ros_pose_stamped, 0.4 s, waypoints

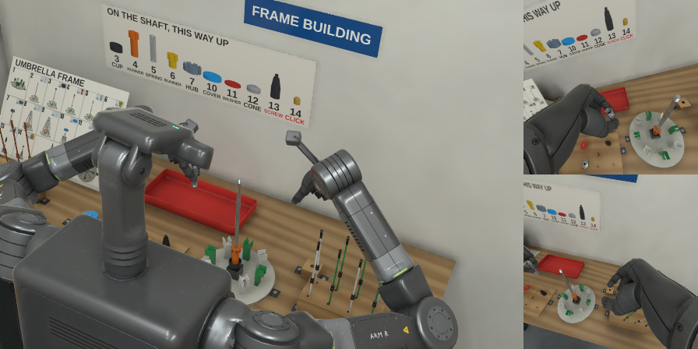R 489 -92 380, 5 49 -87, 100 -9 0, 11, tips 15 29 125, 16 66 126, 7 44 74, -10 40 66, -21 39 60. L 549 200 282, 7 -35 -93, -98 -21 0, 1, tips 15 -36 124, 16 -59 126, 7 -45 63, -10 -43 56, -22 -42 51. Base. Camera -572 -457 1247, 74 32 -59, 44 -90 6
right_pose: {position: {x: 0.4891, y: -0.0921, z: 0.3804}, orientation: {x: -0.714, y: -0.651, z: -0.190, w: 0.172}}
right_gripper: {position: 0.0113}
right_thumb: {thumb_x: 0.0147, thumb_y: 0.0285, thumb_z: 0.1245}
right_index: {index_x: 0.0156, index_y: 0.0658, index_z: 0.1259}
right_middle: {middle_x: 0.0066, middle_y: 0.0439, middle_z: 0.0745}
right_ring: {ring_x: -0.0097, ring_y: 0.0404, ring_z: 0.0658}
right_little: {little_x: -0.0211, little_y: 0.0390, little_z: 0.0598}
left_pose: {position: {x: 0.5492, y: 0.1996, z: 0.2822}, orientation: {x: 0.765, y: -0.618, z: 0.139, w: 0.115}}
left_gripper: {position: 0.0015}
left_thumb: {thumb_x: 0.0155, thumb_y: -0.0357, thumb_z: 0.1243}
left_index: {index_x: 0.0158, index_y: -0.0593, index_z: 0.1255}
left_middle: {middle_x: 0.0068, middle_y: -0.0451, middle_z: 0.0627}
left_ring: {ring_x: -0.0100, ring_y: -0.0434, ring_z: 0.0555}
left_little: {little_x: -0.0219, little_y: -0.0420, little_z: 0.0506}
base: {forward: 0.0000, left: 0.0000, turn_left: 0.000}

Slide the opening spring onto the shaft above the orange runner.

right_pose: {position: {x: 0.4891, y: -0.0931, z: 0.3806}, orientation: {x: -0.714, y: -0.651, z: -0.190, w: 0.172}}
right_gripper: {position: 0.0114}
right_thumb: {thumb_x: 0.0146, thumb_y: 0.0287, thumb_z: 0.1245}
right_index: {index_x: 0.0155, index_y: 0.0657, index_z: 0.1259}
right_middle: {middle_x: 0.0066, middle_y: 0.0439, middle_z: 0.0746}
right_ring: {ring_x: -0.0098, ring_y: 0.0406, ring_z: 0.0657}
right_little: {little_x: -0.0208, little_y: 0.0390, little_z: 0.0599}
left_pose: {position: {x: 0.5505, y: 0.0828, z: 0.3596}, orientation: {x: 0.697, y: -0.694, z: 0.128, w: 0.127}}
left_gripper: {position: 0.0000}
left_thumb: {thumb_x: 0.0162, thumb_y: -0.0480, thumb_z: 0.1206}
left_index: {index_x: 0.0177, index_y: -0.0476, index_z: 0.1213}
left_middle: {middle_x: 0.0068, middle_y: -0.0451, middle_z: 0.0626}
left_ring: {ring_x: -0.0101, ring_y: -0.0436, ring_z: 0.0554}
left_little: {little_x: -0.0215, little_y: -0.0420, little_z: 0.0505}
